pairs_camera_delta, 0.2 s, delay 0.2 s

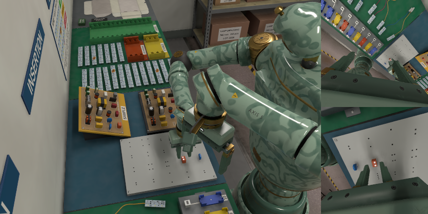R 90 179 1115, 1 74 67, -98 14 -14, 30. L 106 114 720, 0 73 68, -66 -51 55, 110. Base. Camera 931, -1 -74 -68

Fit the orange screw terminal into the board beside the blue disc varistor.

R: position x=+0 y=+13 z=+12 rotation rx=+0.0 ry=+0.1 rz=+0.1 | L: position x=+0 y=+0 z=+0 | base forward=+0 left=+0 turn_left=+0.0
